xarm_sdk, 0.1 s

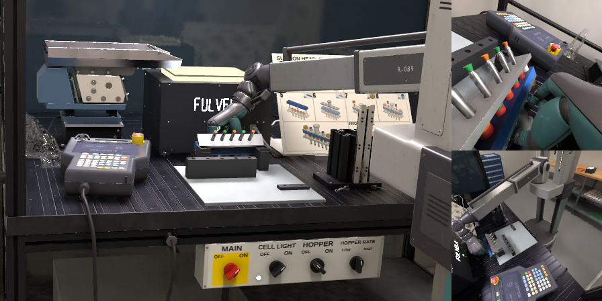R 745 309 34, -26 0 -97, 0 100 0, 14, tips 15 24 122, 15 70 123, 6 36 87, -9 31 78, -18 32 70. Base. Camera -1113 893 509, 93 -29 -23, -29 -96 6
arm.set_servo_cartesian([745.5, 308.8, 34.4, 180.0, -15.1, 179.7])
arm.set_gripper_position(128)
arm.move_thumb(14.7, 24.2, 122.1)
arm.move_index(14.8, 70.0, 122.7)
arm.move_middle(6.3, 36.5, 87.0)
arm.move_ring(-8.6, 31.3, 78.5)
arm.move_little(-18.4, 32.1, 70.5)
base.move(0.0, 0.0, 0.0)

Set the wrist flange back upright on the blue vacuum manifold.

arm.set_servo_cartesian([744.2, 308.9, 29.9, 180.0, -15.1, 179.7])
arm.move_thumb(14.4, 24.8, 121.7)
arm.move_index(14.7, 70.5, 122.7)
arm.move_middle(6.2, 36.0, 87.2)
arm.move_ring(-8.7, 31.3, 78.7)
arm.move_little(-17.5, 32.8, 71.0)
base.move(0.1, -0.1, 0.0)
